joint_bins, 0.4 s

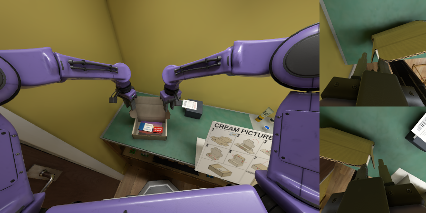R joints 143 6 30 97 -9 -63 34, 500 -90 1054, -1 3 -100, 35 -94 -3, 30. L joints 140 6 25 91 -4 -66 10, 531 123 1053, -2 -2 -100, -60 -80 3, 30. Torso joints 805. Base. Head -5 50. Camera 129 -7 1517, 64 -6 -77, -9 -100 0

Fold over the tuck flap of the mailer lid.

128 128 128 126 129 125 126 81 127 129 129 126 129 126 126 81 128 128 128 128 128 128
